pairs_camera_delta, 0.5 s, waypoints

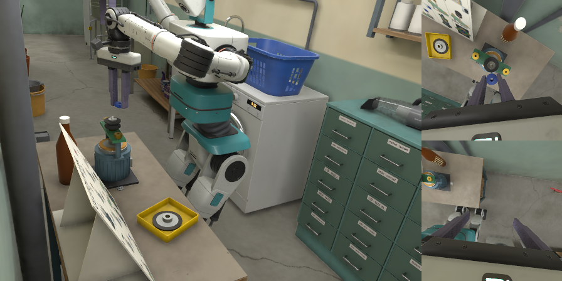R -412 -465 1398, -11 90 43, -48 -43 77, 128. L -292 -120 1122, -10 89 43, -90 -27 33, 30. Base. Camera 1432, 11 -90 -43

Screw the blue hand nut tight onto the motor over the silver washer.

R: position x=+0 y=+0 z=+0 | L: position x=-17 y=+24 z=-19 rotation rx=+0.2 ry=-6.9 rz=-3.3 grip=-30
